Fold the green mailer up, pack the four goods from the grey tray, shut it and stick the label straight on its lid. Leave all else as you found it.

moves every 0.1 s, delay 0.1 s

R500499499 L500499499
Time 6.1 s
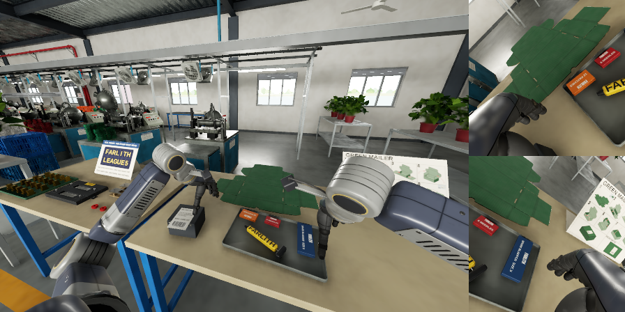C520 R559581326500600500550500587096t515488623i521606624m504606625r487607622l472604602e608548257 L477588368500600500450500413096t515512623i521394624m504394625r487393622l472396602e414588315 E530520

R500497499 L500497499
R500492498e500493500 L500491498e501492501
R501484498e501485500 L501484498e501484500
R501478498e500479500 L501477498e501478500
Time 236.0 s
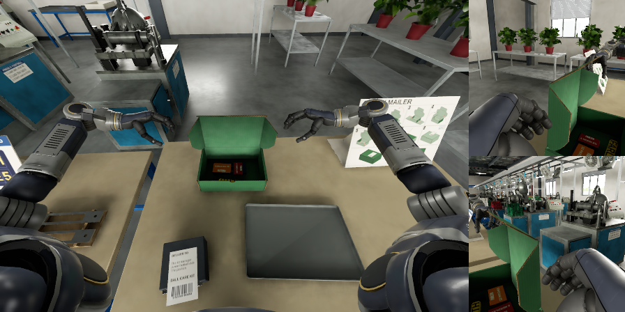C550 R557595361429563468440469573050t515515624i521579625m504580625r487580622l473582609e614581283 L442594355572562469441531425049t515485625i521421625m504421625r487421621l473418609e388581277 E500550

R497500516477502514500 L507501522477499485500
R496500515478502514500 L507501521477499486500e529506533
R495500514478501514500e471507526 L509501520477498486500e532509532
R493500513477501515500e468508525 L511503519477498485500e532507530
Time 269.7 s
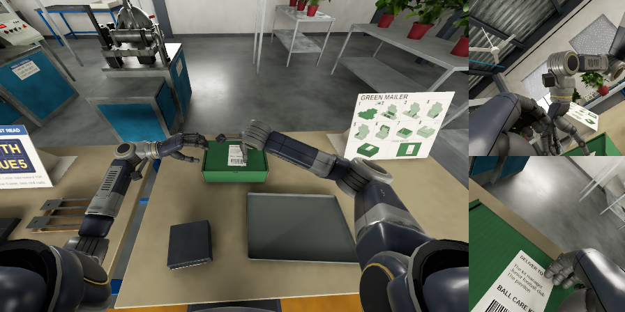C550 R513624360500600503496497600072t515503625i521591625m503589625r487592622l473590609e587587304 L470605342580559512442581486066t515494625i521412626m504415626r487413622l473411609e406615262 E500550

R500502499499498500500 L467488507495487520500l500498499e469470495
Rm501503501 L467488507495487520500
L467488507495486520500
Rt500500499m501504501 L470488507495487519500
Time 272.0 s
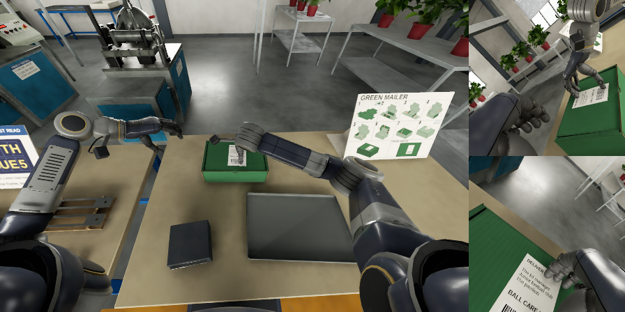C550 R509624359501600503500497600075t515502624i521591625m504595625r487592622l473590609e583588306 L445598347537591521422542455073t515497625i521410625m504409625r487409622l473411609e387594260 E500550

R488502498m502496501
R488503498e491497505
R488503498m501497501
R488503497m501497501
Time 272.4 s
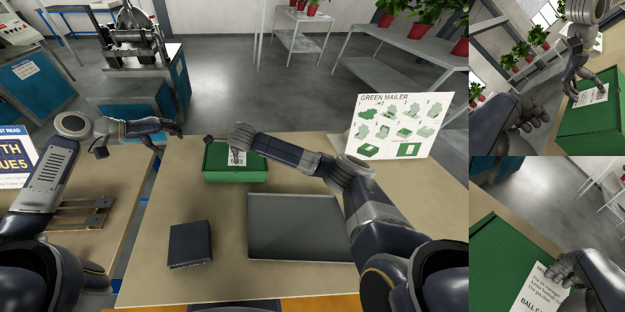C550 R503624359501600503500497600074t515502624i521591625m505591625r487592622l473590609e577586308 L445598347537591521422542455073t515497625i521410625m504409625r487409622l473411609e387594260 E500550

R488502497
R493498498
R498494498t500505500i500494500m500495500r500496500l499496500
Rt500513500i500487500m499488499r500488500l499489500
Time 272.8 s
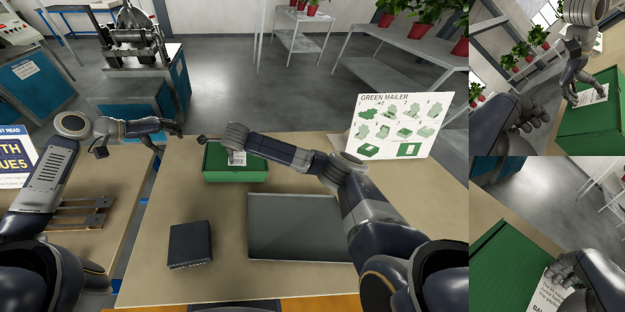C550 R500623358501600503499497600073t515502624i521591625m505590626r487592622l473590609e575586309 L445598347537591521422542455073t515497625i521410625m504409625r487409622l473411609e387594260 E500550

R501497499t500513500i500487500m499488499
Rt500512500i500490500m499490500r500488500l500494499
Rt500503500r500495500l500498499
Rt500502500i500497500r500495500l500498500
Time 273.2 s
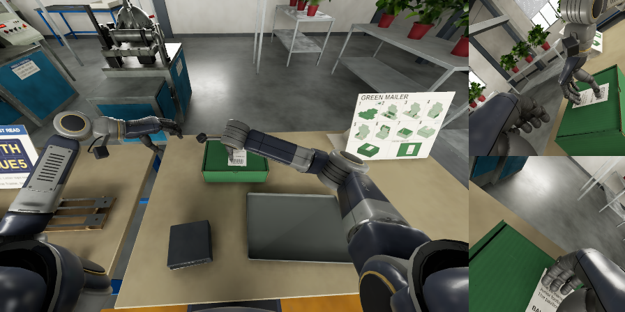C550 R499622358500600502499498600044t515517624i521576625m504576625r487578622l473579609e575586309 L445597347537591521422542455073t515497625i521410625m504409625r487409622l473411609e387594259 E500550

Rt500499500i500500501l500498500
Rt500506500i500497500m500498500
R501500499t500502500i500499500m500499500
R501504499t500505499i500497499
R502507499t500499500i500501500m500501500
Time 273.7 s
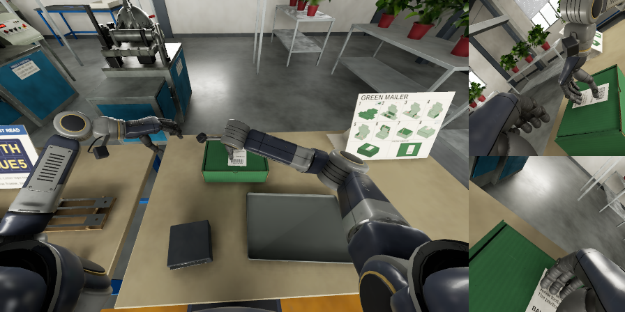C550 R499622358500600502499498600038t515520624i521573625m504573625r487575622l473577609e575586309 L445598347537591521422542455073t515497625i521410625m504409625r487409622l473411609e387594259 E500550

R507505499t500499500
R512503499
R515503499i500502500
R516503499e513500495
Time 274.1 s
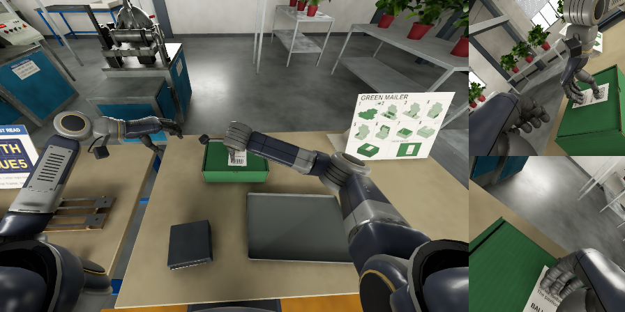C550 R502624358500600503499497600038t515520624i521573625m504574625r487575622l473577609e577587308 L445598347537590521422543455073t515497625i521410625m504409625r487409622l473411609e387594260 E500550

R516503499i500502500
R516503499i500502501
R516503499
R515503499t498499501m500501501
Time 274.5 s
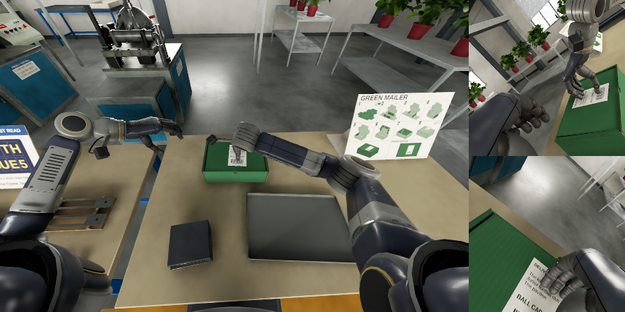C550 R507624358500600503499497600039t516520624i521575625m504574625r487575622l473577609e582587306 L445598347537591521422543455073t515497625i521410625m504409625r487409622l473411609e387594260 E500550

R511503499t499500500
Ri499500500
hold
hold
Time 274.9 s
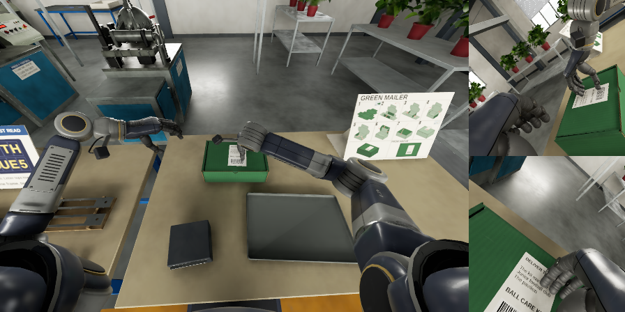C550 R511624358500600503499497600040t515520624i521575626m504574626r487575622l473577609e585588304 L445598347537591521422543455073t515497625i521410625m504409625r487409622l473411609e387594260 E500550

R504490499t500494500i499507500m500508500r500506500l500506500
R507477498499499500500t500496500i499505500m500507500r500504500l500504500e505487504
R515472496502493502500t500488500i500511499m500512499r500511500l500511500
R526475492505487503500t500487500i501511500m500511500r500513500l500512499
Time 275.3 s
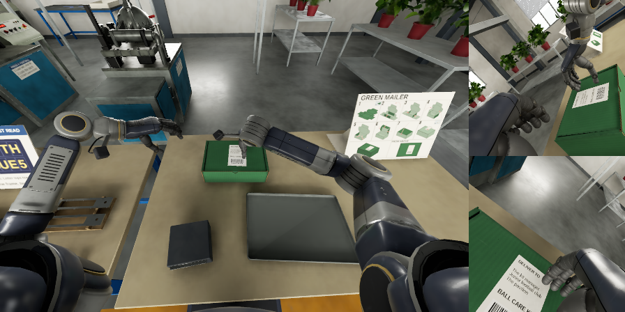C550 R514616358499600503495497600053t515514624i520581625m504582625r487580622l473583610e589584304 L445598347537591521422542455073t515497625i521410625m504409625r487409622l473411609e387594259 E500550

R534480490507481504500m500509500
R539484490508477505500
R541486490508476505500i500501500e547508448
R540486489508476505500e540505447
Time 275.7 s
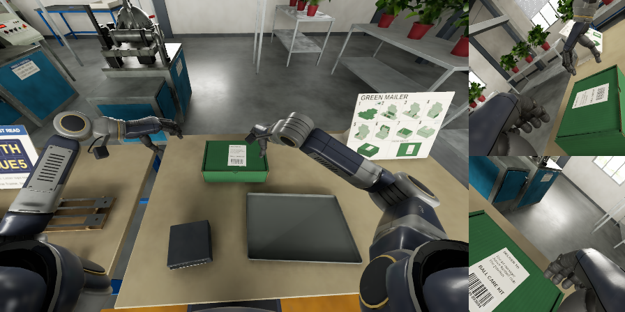C550 R527609355491599512468486594072t515504624i521590626m504591625r487591622l473591608e604587292 L445598347537591521422542455073t515497625i521410625m504409625r487409622l473411609e387594259 E500550

R539486489509477505500e531505448
R540486490509477506500e522507452
R541486490508476506500
R541486491508476505500
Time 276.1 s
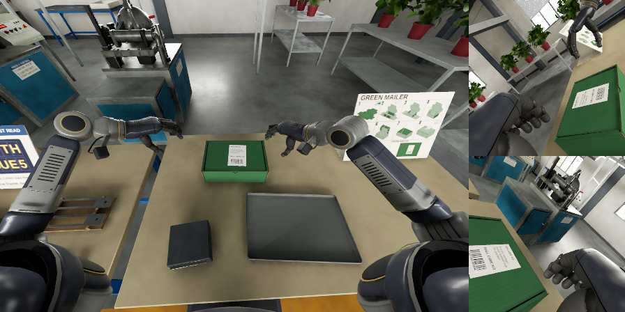C550 R544603351478596520440471575073t515503624i521590626m504591625r487591622l473591608e618589269 L445598347537591521422542455073t515497625i521410625m504409625r487409622l473411609e387594260 E500550

R540487491508476505500
R537488491508477505500
R523492494505485503500
hold
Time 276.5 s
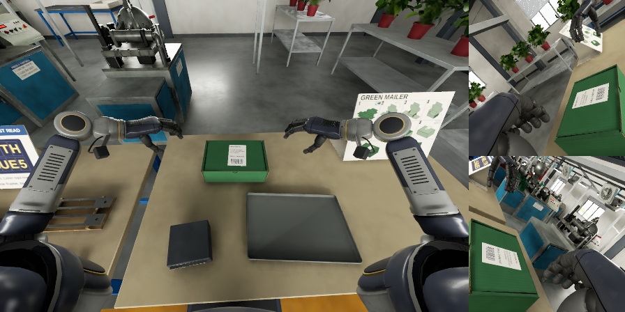C550 R560597348464590522422457546073t515503624i521590626m504591625r487591622l473591608e618594260 L445598347537591521422542455073t515497625i521410625m504409625r487409622l473411609e387594260 E500550

hold
R499500499
R500500499500500500500
hold
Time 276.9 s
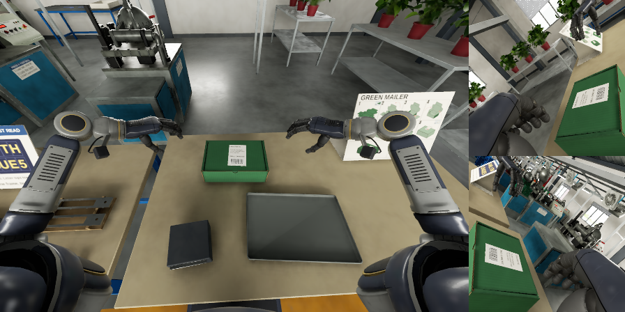C550 R560597347464591521421458545073t515503624i521590626m504591625r487591622l473591608e619594260 L445598347537591521422542455073t515497625i521410625m504409625r487409622l473411609e387594260 E500550

hold
hold
hold
hold
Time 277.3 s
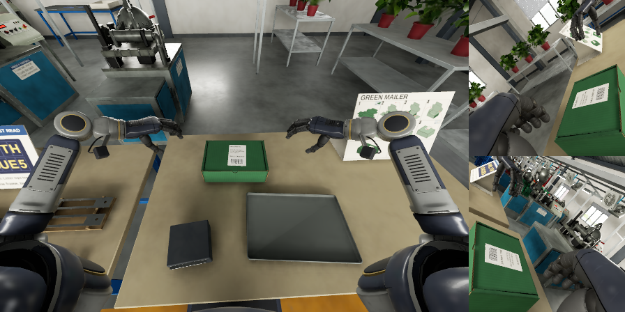C550 R560597347464591522422458545073t515503624i521590626m504591625r487591622l473591608e618595260 L445598347537591521422542455073t515497625i521410625m504409625r487409622l473411609e387594260 E500550

hold
hold
hold
hold
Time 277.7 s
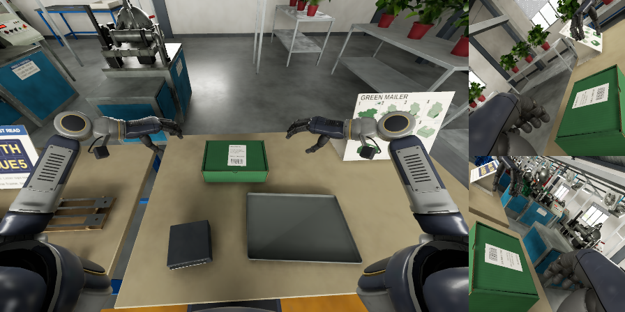C550 R560597347464591521422458545073t515503624i521590626m504591625r487591622l473591608e618595260 L445598347537591521422542455073t515497625i521410625m504409625r487409622l473411609e387594260 E500550

done
